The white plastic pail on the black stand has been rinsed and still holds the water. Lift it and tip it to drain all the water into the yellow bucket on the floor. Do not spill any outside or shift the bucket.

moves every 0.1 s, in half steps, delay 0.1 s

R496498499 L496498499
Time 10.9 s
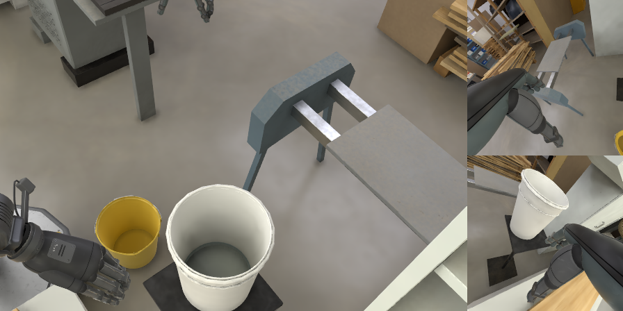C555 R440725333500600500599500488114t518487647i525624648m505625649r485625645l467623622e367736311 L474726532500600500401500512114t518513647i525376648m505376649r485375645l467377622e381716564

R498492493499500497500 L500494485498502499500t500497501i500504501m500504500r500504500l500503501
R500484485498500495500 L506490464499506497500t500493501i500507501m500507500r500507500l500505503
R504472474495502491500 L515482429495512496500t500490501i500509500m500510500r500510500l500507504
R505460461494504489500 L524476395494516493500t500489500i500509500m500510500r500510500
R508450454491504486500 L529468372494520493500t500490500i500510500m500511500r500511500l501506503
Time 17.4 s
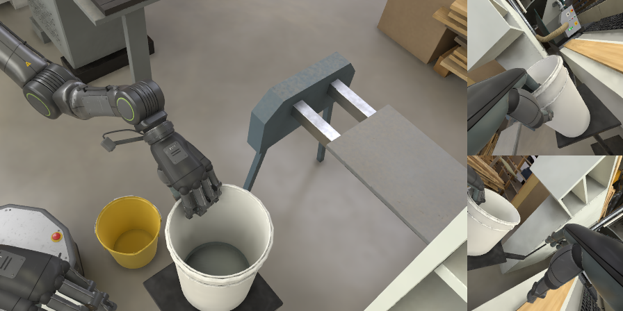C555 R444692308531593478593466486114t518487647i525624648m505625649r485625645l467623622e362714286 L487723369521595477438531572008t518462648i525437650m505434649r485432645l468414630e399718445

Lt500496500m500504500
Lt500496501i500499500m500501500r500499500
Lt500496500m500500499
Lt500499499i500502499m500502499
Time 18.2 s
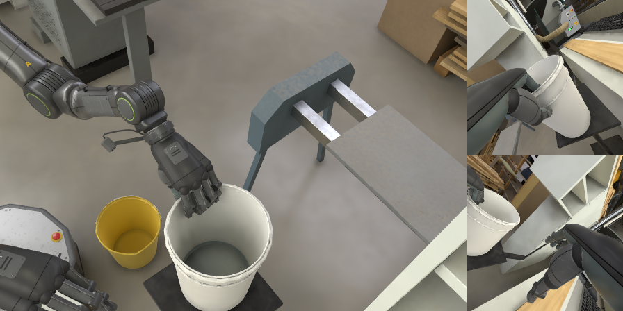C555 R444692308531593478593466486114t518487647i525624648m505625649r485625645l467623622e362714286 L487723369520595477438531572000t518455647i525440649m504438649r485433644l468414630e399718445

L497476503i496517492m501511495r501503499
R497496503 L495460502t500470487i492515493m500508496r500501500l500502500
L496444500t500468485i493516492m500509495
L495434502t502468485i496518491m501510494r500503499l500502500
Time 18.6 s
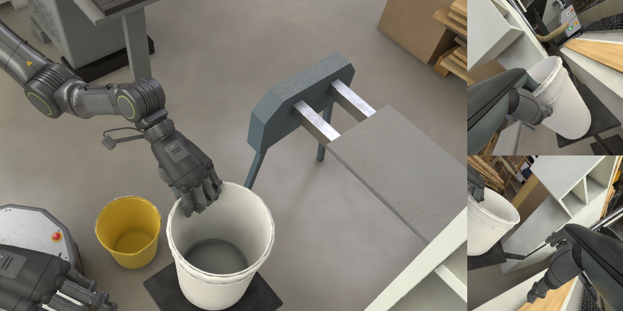C555 R444692308531593478593466486114t518487647i525624648m505625649r485625645l467623622e362714286 L487721369520595477437530572000t520455647i527439649m505438649r485434644l468416630e400717445

L495428502
L494442504m500508496l500502500
L496462505496500494500
L496480505
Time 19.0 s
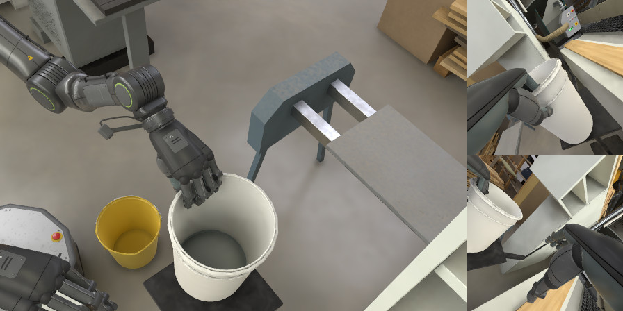C555 R444691307531593478593466486114t518487647i525624648m505625649r485625645l467623622e362714286 L486712369519596478437529572000t519455647i524440648m505439649r485436644l468417630e403712445

hold
hold
hold
L496492505495500496500t501467485i499516493m501509495r500501500l501502500
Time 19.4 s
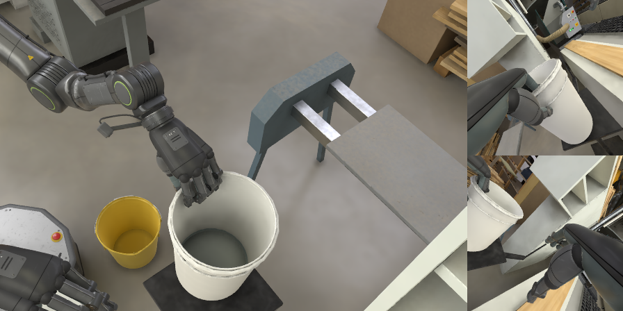C555 R444691307531593478593466486114t518487647i525624648m505625649r485625645l467623622e362714286 L487711369520595478437530572000t519456647i524440648m504439649r485436643l468418630e403712445

hold
L496488509497498497500
L498484516501494498500
L501476526503488503500
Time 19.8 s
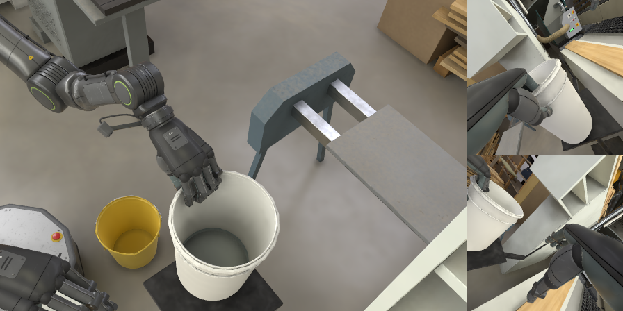C555 R444691307531593478593466486114t518487647i525624648m505625649r485625645l467623622e362714286 L487711370520595477437530572000t519455647i523440648m504439649r485436644l468419630e403712445

L502470537508482507500
L504462549513476511500
L504458562515468517500
L505456569516462519500
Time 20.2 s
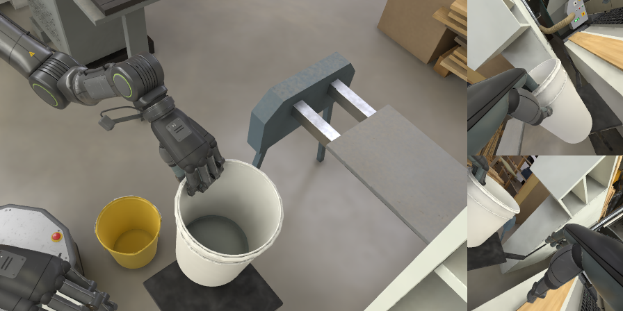C555 R444691307531593478593466486114t518487647i525624648m505625649r485625645l467623622e362714286 L488708375516597485429522567000t519455647i523440648m504439649r485436644l468419630e405709445

L506458573515456521500
L504464572515454521500
L502472572513454520500t501468485r500502500l499501500
L501480569511454521500
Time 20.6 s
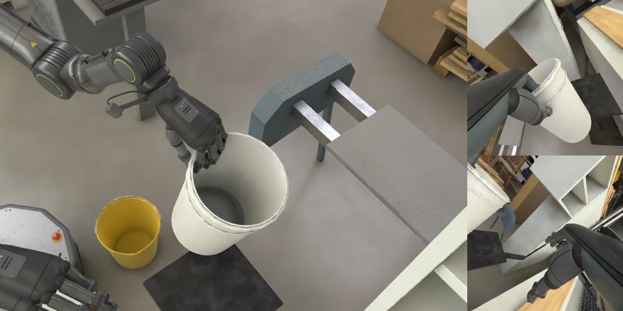C555 R444691308531593478593466486114t518487647i525624648m505625649r485625645l467623622e362714286 L489703386505600496414507550000t519455647i523440649m504439649r485436644l468419630e409701446

L501490569509454521500
L502502565509452521500r500503499l500502500
L502512565507452520500
L501524563505452521500
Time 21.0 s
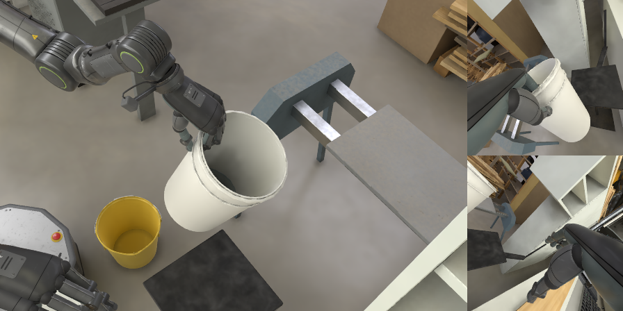C555 R444691308531593478593466486114t518487647i525624648m505625649r485625645l467623622e362714286 L489703396493600501404493527000t518454647i523439649m504439649r485437644l467421630e411695448

L501532563503452520500t500469485l500502500
L500542560503450520500
L499550558501450520500
L498558555499450519500i500518492m502510494l501502500
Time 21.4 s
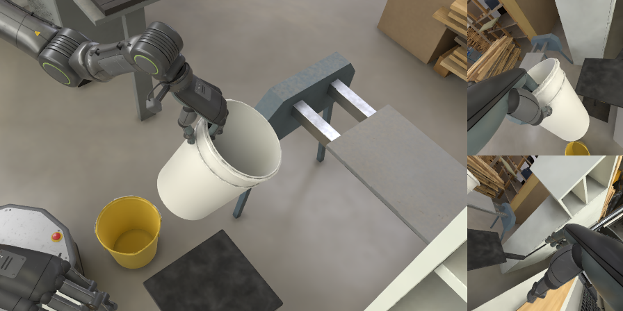C555 R444691308531593478593466486114t518487647i525624648m505625649r485625645l467623622e362714286 L489709405481598499402481501000t518454647i523439649m504439649r485437644l467423630e413694450

L498564555499452519500
L496572554496452520500
L494576554495450519500t500470486l500502500
L491582550493450519500
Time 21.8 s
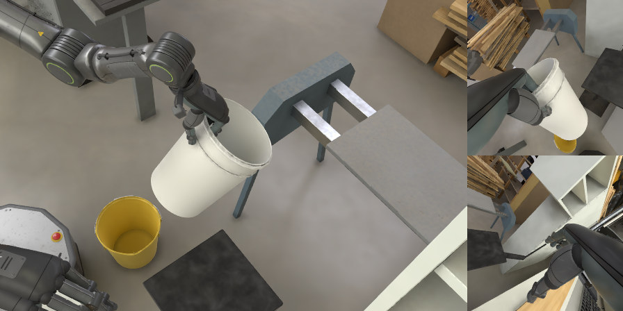C555 R444691308531593478593466486114t518487647i525624648m505625649r485625645l467623622e361714286 L489720413471595491408470476000t517454647i521439649m506439649r485437644l467424630e413697453

L489584549493450517500
L488588547493450517500i502519491l500502500
L488590547492450516500
L486592546490450515500i500518492r501503499
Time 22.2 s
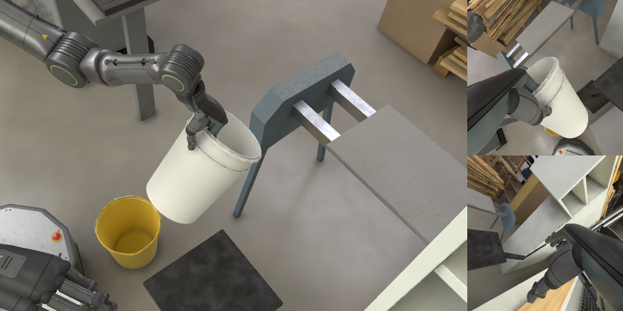C555 R444691308531593478593466486114t518487647i525624648m505625649r485625645l467623622e361714286 L488735419467592479421460454000t519454647i528439649m506439649r485437644l467426630e413703457

L484592547488450515500i494514494m499509496l499502499
L480594546489450513500
L477592547489450513500t496466485i493511495m500508496l499503499
L474592544487450512500t498469485i495515493m501510494r500504498l500501500
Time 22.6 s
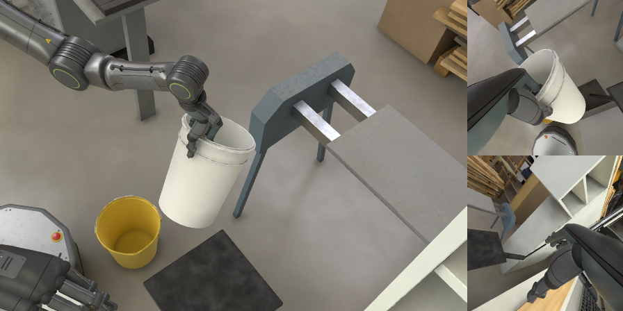C555 R444692308531593478593466486114t518487647i525624648m505625649r485625645l467623622e361714286 L486750425468587464439451437000t519454647i527439649m504439650r486437645l467427629e411712463

L474590544485450511500t498470486i496518492
L472590543484450509500t498472487i498521491m501511494
L471592542484450509500i501522490r500501500
L468592543484450509500
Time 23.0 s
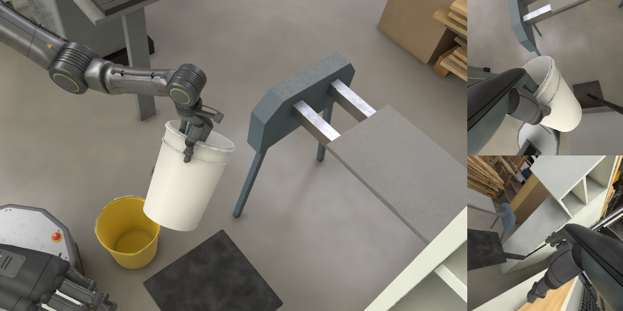C555 R444691308531593478593466486114t518487647i525624648m505625649r485625645l467623622e361714285 L483765431475582449460443428000t516452646i519437649m504438649r485439644l468428629e407722469

L468592543484450507500
L467588545483450506500
L463588544483450504500
L462586541483448504500
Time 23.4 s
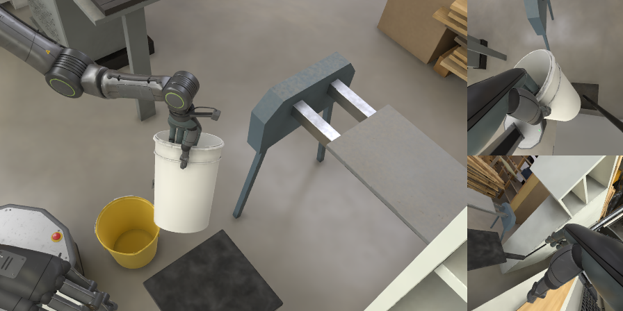C555 R444692308531593478593466486114t518487647i525624648m505625649r485625645l467623622e361714285 L479780436488577437482436425000t516453647i521438649m505438650r485438644l468428629e400734476

L460584540483450504500t502471487r501503499
L461582538481450503500
L459580540482450502500
L458580541481450499500
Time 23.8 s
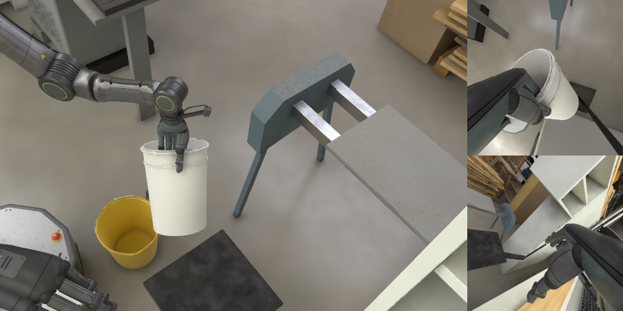C555 R444691308531593478593466486114t518487647i525624648m505625649r485625645l467623622e361714285 L475793441505571430504429429000t516453647i521438649m505438649r486438644l468428629e391745482

L455578543482448497500
L455576543480448496500
L454574540481450495500
L452572539481450493500
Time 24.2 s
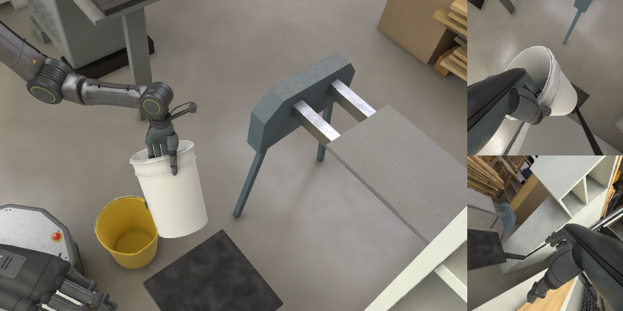C555 R444691308531593478593466486114t518487647i525624648m505625649r485625645l467623622e361714285 L469806447525564427521423440000t516453647i521438649m505438650r486438644l468428629e378756488

L450570539482450491500t503471487r500502499
L448570540482450491500
L447568542483450489500
L447566542484450487500
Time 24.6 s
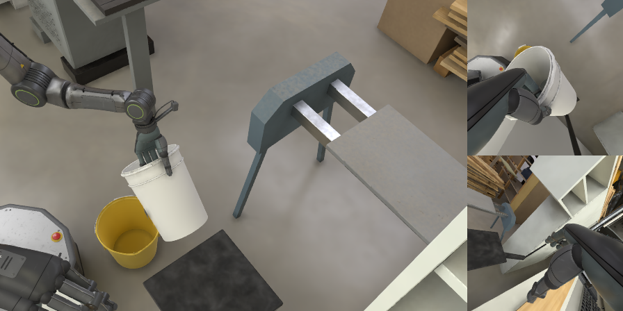C555 R444691308531593478593466486114t518487647i525624648m505625649r485625645l467623622e361714286 L463818453547556432532417454000t516453647i521438649m505438649r485438644l468428629e364765492

L447562542482450485500
L448556540485452483500
L450550539487458484500
L458540531488464487500
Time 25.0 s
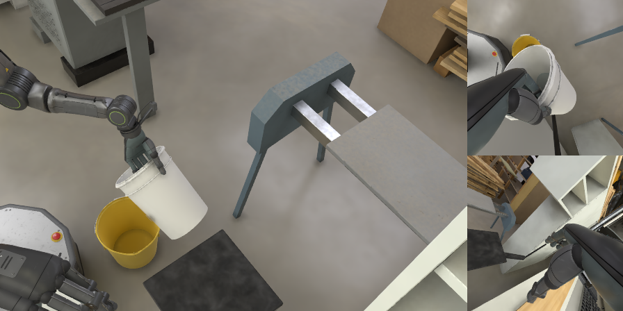C555 R444691308531593478593466486114t518487647i525624648m505625649r485625645l467623622e361714286 L457828460567548443536412469000t516453647i521438649m505438649r485438644l468428629e348772493

L466530525492472488500
L474520518492482493500
L485508511496490494500
L491500505
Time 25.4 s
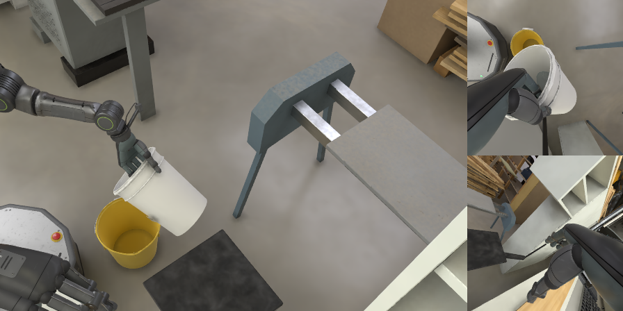C555 R444691308531593478593466486114t518487647i525624648m505625649r485625645l467623622e361714286 L452833464577542452536409478000t516453647i521438649m505438650r485438644l468428629e337774493

L497496503497498497500
L497494501
L497494503498500495500
L497494503498500495500
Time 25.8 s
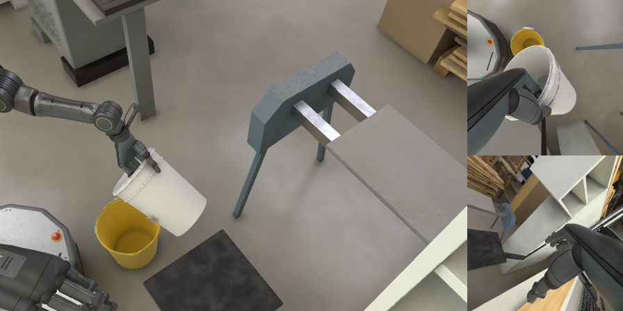C555 R444691308531593478593466486114t518487647i525624648m505625649r485625645l467623622e361714286 L452833464578542453536409479000t516453647i521438649m505438649r485439644l468428629e336775493

hold
hold
hold
L497496501497500497500
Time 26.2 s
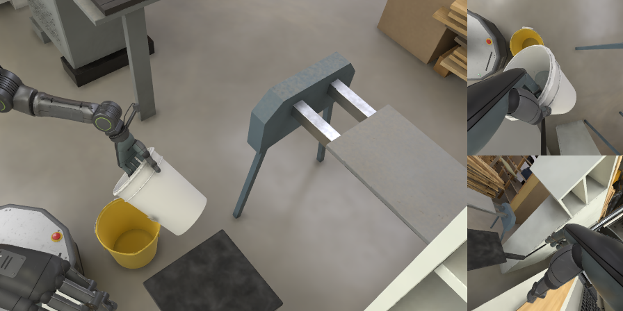C555 R444691308531593478593466486114t518487647i525624648m505625649r485625645l467623622e361714286 L452833464578541453535409479000t516453647i521438649m505438649r485438644l468428629e336775493

Lt504472487i502522490r500501499
hold
hold
Li500520491
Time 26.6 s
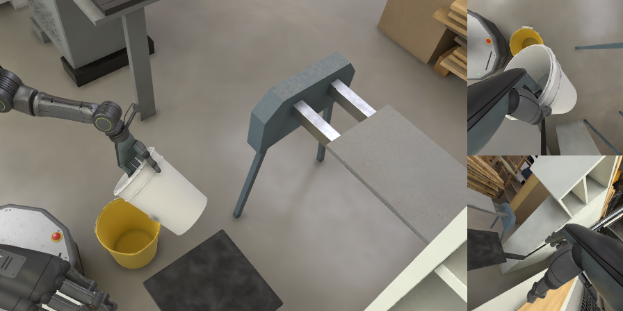C555 R444691308531593478593466486114t518487647i525624648m505625649r485625645l467623622e361714286 L452833464578541453535409479000t517453647i523438649m505438650r485438644l468428629e336775493

L497494501
Li499518492r500501500
Lt500471487i497514494
hold
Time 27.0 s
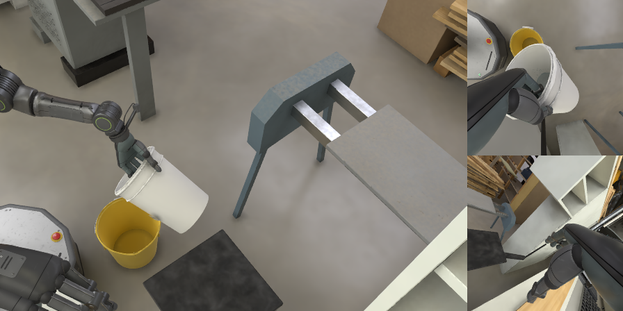C555 R444691308531593478593466486114t518487647i525624648m505625649r485625645l467623622e361714286 L452833464578541453535409479000t520454647i527438649m505438650r485438644l468428629e336775493

hold
Lt499472487i497516493r500502499
hold
hold
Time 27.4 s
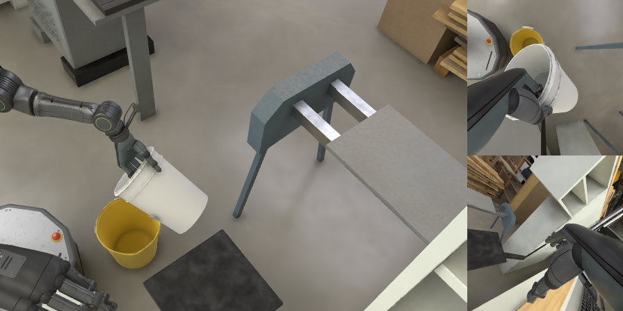C555 R444691308531593478593466486114t518487647i525624648m505625649r485625645l467623622e361714286 L452833464578541453535409479000t519453647i526438650m505438650r485438644l468428629e336775493

Li497518492
hold
hold
Li500521490m501512493
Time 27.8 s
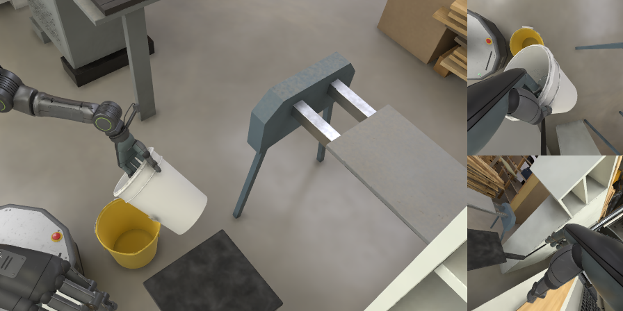C555 R444691308531593478593466486114t518487647i525624648m505625649r485625645l467623622e361714286 L452833464578541453535409479000t518453647i523437649m505438650r485438644l468428629e336775493

hold
hold
hold
Li501522490m501512494
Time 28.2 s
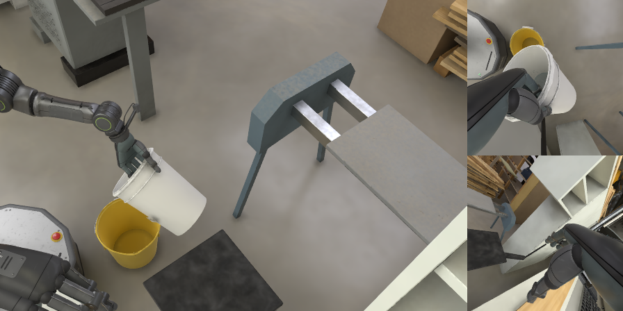C555 R444691308531593478593466486114t518487647i525624648m505625649r485625645l467623622e361714286 L452833464578541453535409479000t518453647i522438649m505438649r485439644l468428629e336775493

R497500503 L497498501
R497506503e503512503 L497504501e504508500
R497516503e503522503 L497514501i499520491r500501500e504518500
R495528502e503534503 L497524501e504532500
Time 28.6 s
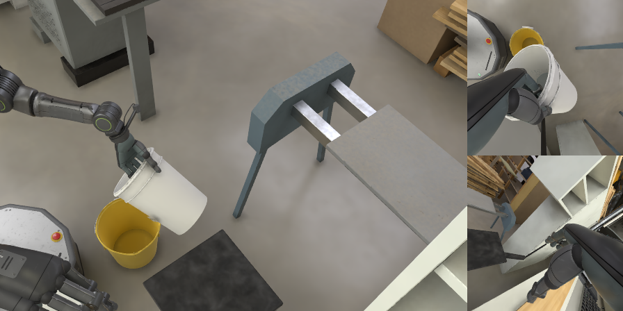C555 R444692308531593478593466486114t518487647i525624648m505625649r485625645l467623622e361715286 L452834464578541453535409479000t518453647i524438649m505438649r485438644l468428629e336775493

R497538503e503544503 L497536503t499473487i498518492e504542501
R497548503e502554505 L497546503t497472487i495513495r500503499e504548501
R497558503e500562506 L497556503e504552500
R497562503e498566506 L497560501i496515493e504554500
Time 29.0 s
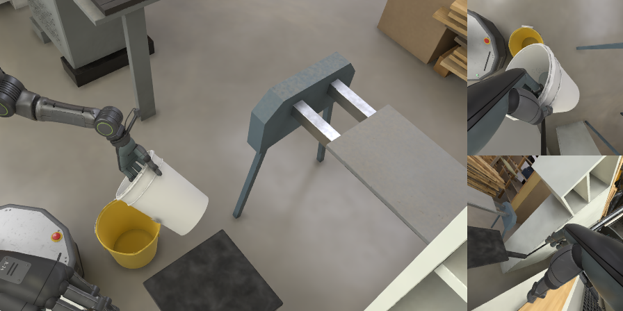C555 R444699308531593478593466486114t518487647i525624648m505625649r485625645l467623622e361720286 L452840464578541453535409479000t520453647i526437650m505438649r484438645l468428629e336780493

R495558502e500564504 L497556501t498473488i498520491e504556500
R496558500e500562504 L497554501e504556500
R496552500e503558503 L497548503i497519492e504556500
R497552503e503558503 L497550503i495514494m501511494r501503499e504556500
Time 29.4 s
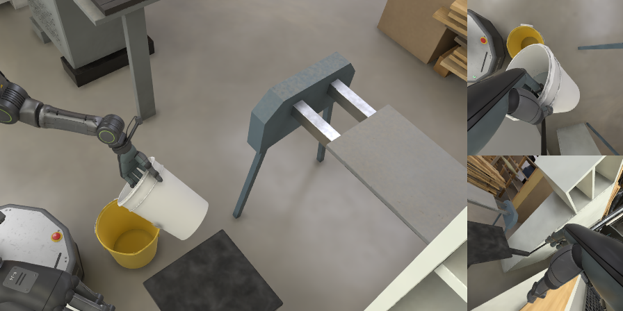C555 R444708308531593478593466486114t518487647i525624648m505625649r485625645l467623622e361730286 L452850464578541453535409479000t521454647i529438649m505439649r484438645l467428629e336789493

R497550503e505556504 L497548503e503556499
R497552503e504560506 L497550501i496517493e504556500
R497552503e505558504 L497550501t497473488i497518492e504556500
R497552503e505558504 L497548501e504556500
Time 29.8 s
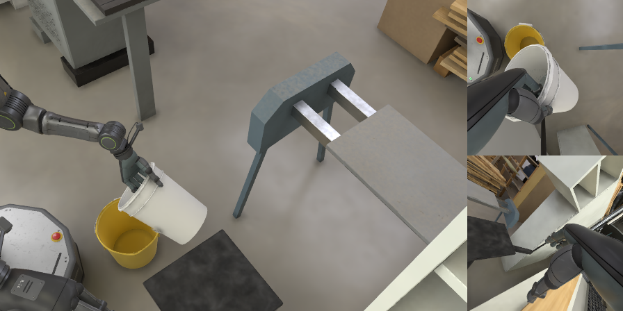C555 R444717308531593478593466486114t518487647i525624648m505625649r485625645l467623622e361738286 L452859464578541453535409479000t520453647i527437650m506438649r485439644l467428629e336797493

R497554503e502560505 L497550501e504556500
R497550503e503556503 L497548503e503556499
R497550503e503556503 L497548501e503556499
R497552501e503558503 L497550501t496473488i495517493r501504498e503556499
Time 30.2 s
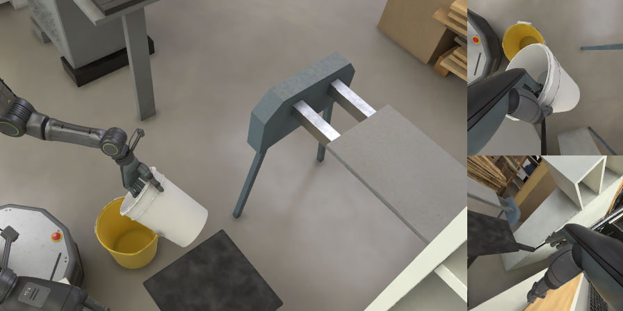C555 R444725308531593478593466486114t518487647i525624648m505625649r485625645l467623622e361747286 L452867464578541453535409479000t520453647i528438650m506438649r485438645l467428629e336806493

R496554500e503560503 L497552501e504556500
R496554500e503560503 L497552501i497518492e504556501
R497552503e503558503 L497550501t498474488i499523489e504556501
R497550503e505558504 L499548504e504556501
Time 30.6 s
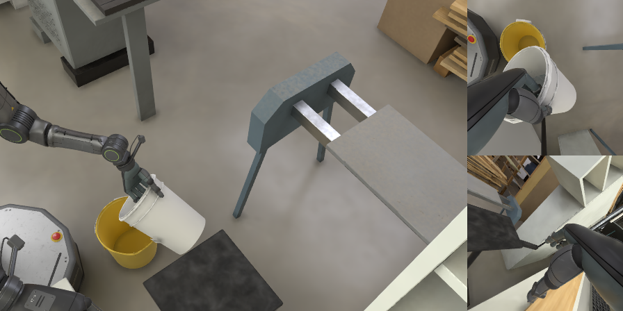C555 R444734308531593478593466486114t518487647i525624648m505625649r485625645l467623622e361756286 L452876464578541453535409479000t519453647i527437650m506438649r486440644l467428629e336814493

R497552503e503560503 L497550503i496518492r500502499e503556499
R497552503e503558503 L497550501e503556499
R497552503e503558503 L497548501i498520491e503556499
R497552501e503558503 L498550499i500522490e503556499
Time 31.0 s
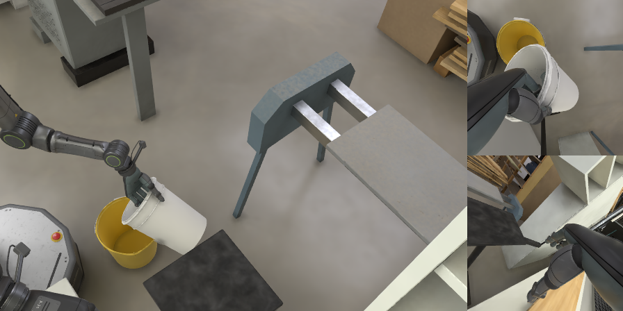C555 R444743308531593478593466486114t518487647i525624648m505625649r485625645l467623622e361764286 L452884464578541453535409479000t518453647i523437650m506438649r485439644l467428629e336823493

R497552501e503558503 L497550501e504556501
R497552503e503558503 L499550502e504556501
R497552503e503558503 L497550503e502556501
R497552503e503558503 L497550501i500523489e503556499
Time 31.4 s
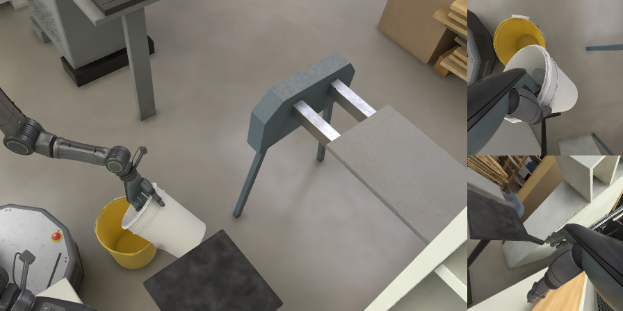C555 R444751308531593478593466486114t518487647i525624648m505625649r485625645l467623622e361773286 L452893464578541453535409479000t517453647i523437649m506438649r485440644l467428629e336832493

R497552503e503558503 L497548501e503556499
R497552501e503558503 L497550501i499522490e503556499
R497552501e503558503 L497550501i498519491e502556501
R497550501e503556503 L499548504e502556501
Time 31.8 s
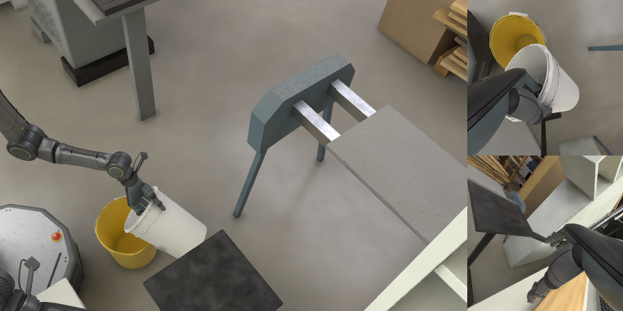C555 R444760308531593478593466486114t518487647i525624648m505625649r485625645l467623622e361781286 L452901464578541453535409479000t519453647i527438650m506438649r485439644l467428629e336840493

R497546503e506552502 L499544502e502556501
R497538503e508546501 L499536502e500556500
R497528503e508536501 L498526499e503544499
R497516501 Le501530498
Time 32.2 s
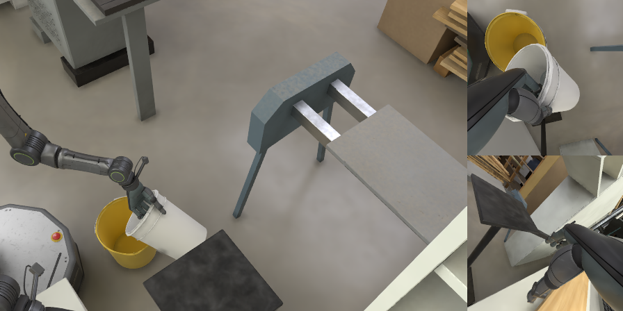C555 R444767308531593478593466486114t518487647i525624648m505625649r485625645l467623622e361789286 L452909464578541453535409479000t518453647i526438649m506438649r485439644l467428629e336849493

L497504501
hold
hold
hold
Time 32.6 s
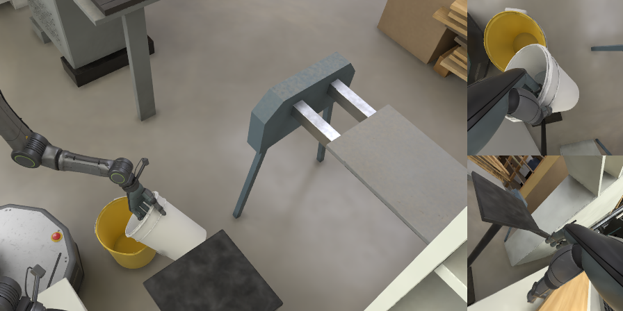C555 R444769308531593478593466486114t518487647i525624648m505625649r485625645l467623622e362792286 L452910464578541453535409479000t518453647i526437649m506438649r485439644l467428629e336852493

hold
hold
L494498510497500492500
L490500520492500486500
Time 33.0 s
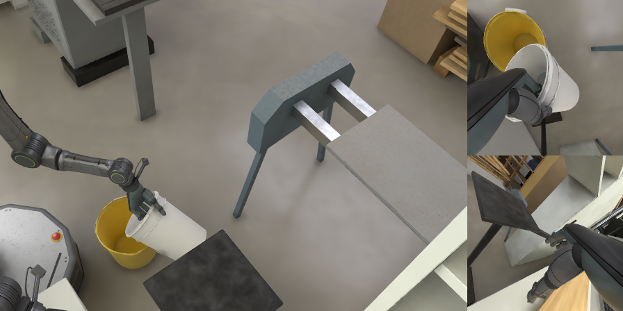C555 R444769308531593478593466486114t518487647i525624648m505625649r485625645l467623622e362792286 L452910464578541453535409479000t518453647i526438649m506438649r485439644l467428629e336852493

L481506533487500478500
L474510539483500472500
L467514541483500467500
L463516535481500467500
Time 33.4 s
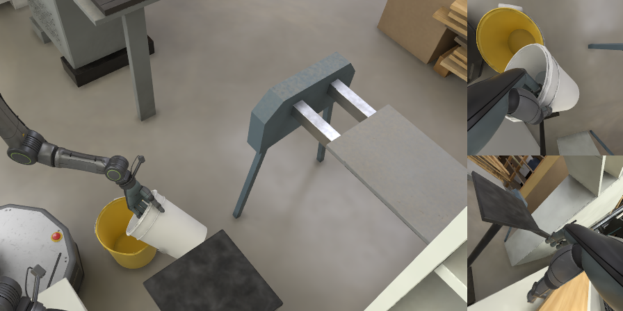C555 R444769308531593478593466486114t518487647i525624648m505625649r485625645l467623622e362792286 L450912469581531451526405484000t518453647i526437649m506438649r485439644l467428629e331853497

L461512528482500469500
L463502522483500472500
L467494517486500475500
L471488514489500479500
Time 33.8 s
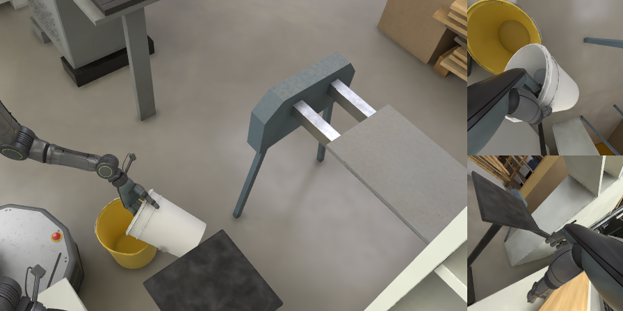C555 R444769308531593478593466486114t518487647i525624648m505625649r485625645l467623622e362792286 L445913473585515449513401493000t518453647i526437649m506438649r485439644l467428629e322854502

L474486511488500480500
L477486510490500481500t499474488i497521490
L477486510488500480500
L477486510490500481500
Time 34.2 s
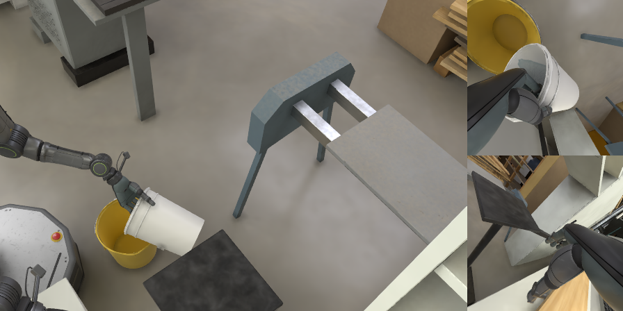C555 R444769308531593478593466486114t518487647i525624648m505625649r485625645l467623622e362792286 L441911474586505448504400497000t519453647i526437649m506438649r485439644l467428629e316854504

L477486510488500480500
L477486510490500483500
L475488509488500482500
L477488510490500483500
